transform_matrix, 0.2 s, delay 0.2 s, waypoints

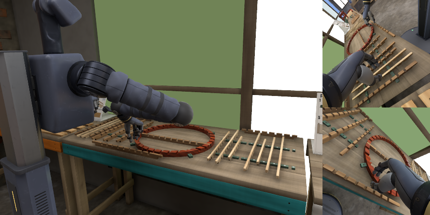R 371 -57 849, 1 1 -100, 99 14 1, 24, tips 15 27 124, 24 66 125, 6 66 125, -10 40 66, -22 39 60. L 450 400 913, 0 0 -100, 0 100 0, 24, tips 15 -27 124, 23 -66 125, 6 -66 125, -10 -40 67, -21 -39 60. Base. Camera -396 -863 1269, 76 61 -23, 62 -79 -4
right matrix: -0.142 0.990 0.012 0.371 0.990 0.142 0.007 -0.057 0.005 0.013 -1.000 0.849; gripper: 0.024; thumb: 0.015 0.027 0.124; index: 0.024 0.066 0.125; middle: 0.006 0.066 0.125; ring: -0.010 0.040 0.066; little: -0.022 0.039 0.060
left matrix: -1.000 -0.003 0.000 0.450 -0.003 1.000 0.002 0.400 0.000 0.002 -1.000 0.913; gripper: 0.024; thumb: 0.015 -0.027 0.124; index: 0.023 -0.066 0.125; middle: 0.006 -0.066 0.125; ring: -0.010 -0.040 0.067; little: -0.021 -0.039 0.060
base: 0.000 0.000 0.000

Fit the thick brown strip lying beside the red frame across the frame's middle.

right matrix: -0.149 0.989 0.017 0.343 0.988 0.149 0.029 -0.041 0.026 0.021 -0.999 0.837; thumb: 0.015 0.028 0.124; little: -0.021 0.039 0.059
left matrix: -1.000 -0.003 0.001 0.450 -0.003 1.000 0.002 0.400 -0.001 0.002 -1.000 0.914; ring: -0.009 -0.040 0.066; little: -0.021 -0.039 0.059
